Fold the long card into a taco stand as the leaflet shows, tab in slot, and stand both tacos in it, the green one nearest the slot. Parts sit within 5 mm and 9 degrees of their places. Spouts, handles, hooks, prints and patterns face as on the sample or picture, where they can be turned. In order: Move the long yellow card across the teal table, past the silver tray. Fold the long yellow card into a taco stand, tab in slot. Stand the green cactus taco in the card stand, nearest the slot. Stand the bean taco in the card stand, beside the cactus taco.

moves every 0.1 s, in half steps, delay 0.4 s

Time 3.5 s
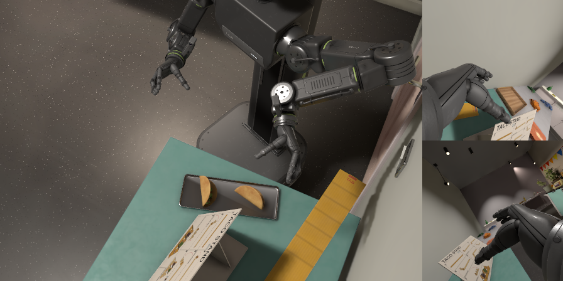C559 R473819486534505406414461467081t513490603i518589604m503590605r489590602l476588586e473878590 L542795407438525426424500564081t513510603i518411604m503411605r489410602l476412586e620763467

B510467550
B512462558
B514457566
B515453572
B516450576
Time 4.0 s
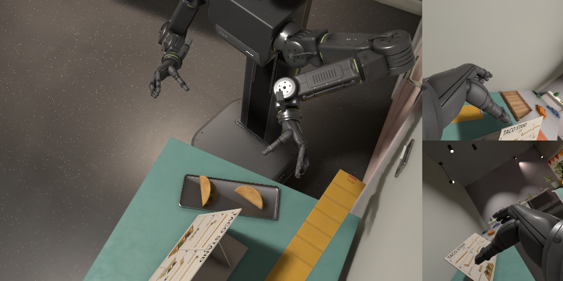C559 R472819484542505409417461460081t513490603i518589604m503590605r489590602l476588586e462877588 L549795412445525421418500557081t513510603i518411604m503411605r489410602l476412586e620763478

B517448579
B518447582
B518446584
B518445585
B518446583
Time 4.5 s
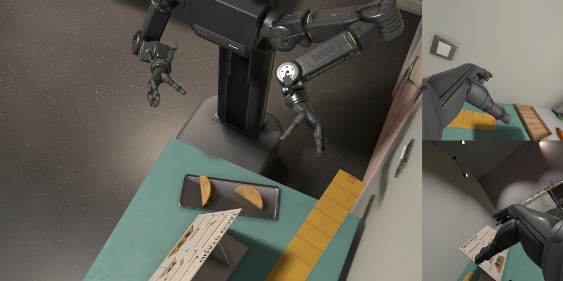C559 R471819478563505422429461441081t513490603i518589604m503590605r489590602l476588586e437877577 L563795426465525410407500536081t513510603i518411604m503411605r489410602l476412586e617763508

B518447581
B516450577
B515453572
B514457566
B512461560
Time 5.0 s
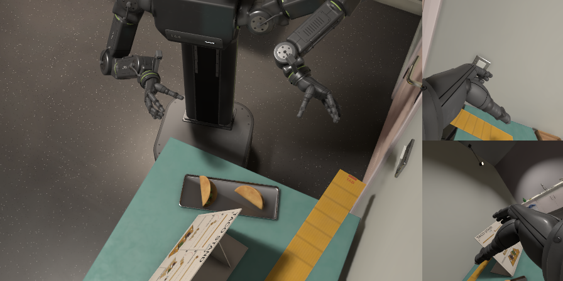C559 R472819471583505444450461423081t513490603i518589604m503590605r489590602l476588586e410877554 L575795449494525403400500506081t513510603i518411604m503411605r489410602l476412586e602763543

B510466552
B508471544
B507477535
B505484525
B503490514
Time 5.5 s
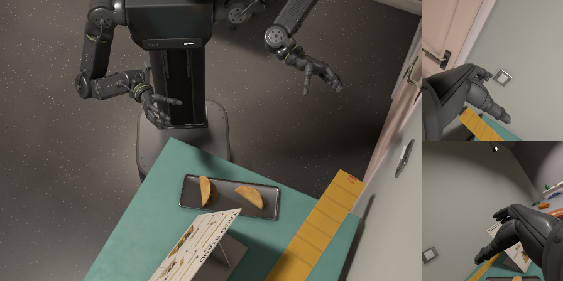C559 R475819464594505467472461413081t513490603i518589604m503590605r489590602l476588586e394877530 L580795469519525405402500481081t513510603i518411604m503411605r489410602l476412586e582763567

hold
hold
hold
hold
hold
